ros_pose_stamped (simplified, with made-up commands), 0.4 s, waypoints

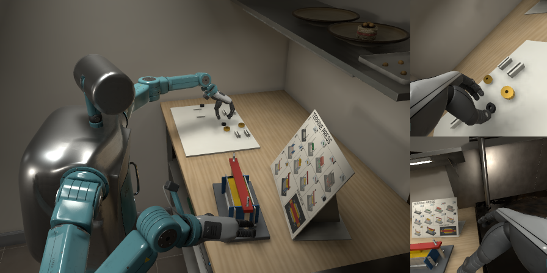R 420 -302 270, 20 74 -65, 97 -26 0, 96, tips 15 -12 123, 24 105 124, 6 106 125. L 510 686 59, 0 0 -100, -98 -18 0, 34, tips 15 -22 125, 24 -71 126, 7 -72 126. Base. Camera 343 -970 893, 4 87 -50, 100 -5 0
right_pose: {position: {x: 0.4200, y: -0.3024, z: 0.2701}, orientation: {x: -0.719, y: -0.553, z: -0.335, w: 0.255}}
right_gripper: {position: 0.0960}
right_thumb: {thumb_x: 0.0151, thumb_y: -0.0120, thumb_z: 0.1231}
right_index: {index_x: 0.0240, index_y: 0.1055, index_z: 0.1243}
right_middle: {middle_x: 0.0062, middle_y: 0.1063, middle_z: 0.1253}
left_pose: {position: {x: 0.5099, y: 0.6859, z: 0.0589}, orientation: {x: -0.768, y: 0.640, z: -0.002, w: 0.001}}
left_gripper: {position: 0.0343}
left_thumb: {thumb_x: 0.0152, thumb_y: -0.0220, thumb_z: 0.1247}
left_index: {index_x: 0.0242, index_y: -0.0710, index_z: 0.1255}
left_middle: {middle_x: 0.0068, middle_y: -0.0715, middle_z: 0.1256}
base: {forward: 0.0000, left: 0.0000, turn_left: 0.000}

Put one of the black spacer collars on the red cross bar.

right_pose: {position: {x: 0.4201, y: -0.3024, z: 0.2701}, orientation: {x: -0.719, y: -0.553, z: -0.336, w: 0.254}}
right_thumb: {thumb_x: 0.0150, thumb_y: -0.0120, thumb_z: 0.1231}
right_index: {index_x: 0.0241, index_y: 0.1055, index_z: 0.1243}
right_middle: {middle_x: 0.0061, middle_y: 0.1063, middle_z: 0.1253}
left_pose: {position: {x: 0.5099, y: 0.6859, z: 0.0309}, orientation: {x: -0.771, y: 0.637, z: -0.001, w: -0.002}}
left_gripper: {position: 0.0324}
left_thumb: {thumb_x: 0.0153, thumb_y: -0.0240, thumb_z: 0.1247}
left_index: {index_x: 0.0242, index_y: -0.0703, index_z: 0.1255}
left_middle: {middle_x: 0.0068, middle_y: -0.0695, middle_z: 0.1256}
base: {forward: 0.0001, left: -0.0001, turn_left: 0.000}
